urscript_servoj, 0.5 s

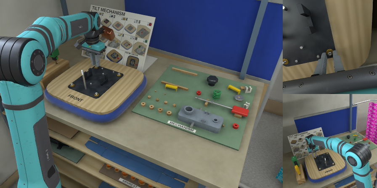R joints 23 9 98 0 74 21, 683 -262 85, 0 0 -100, 70 71 0, 18. Base. Camera -415 -235 739, 76 -18 -63, -25 -97 -1
servoj([0.4001, 0.1492, 1.7046, 0.0032, 1.2874, 0.3748])
rq_move(213)
set_base([0.000, 0.000, 0.0000])

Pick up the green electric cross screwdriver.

servoj([0.3077, 0.1338, 1.5636, 0.0021, 1.4425, 0.9147])
set_base([0.000, 0.000, 0.0006])
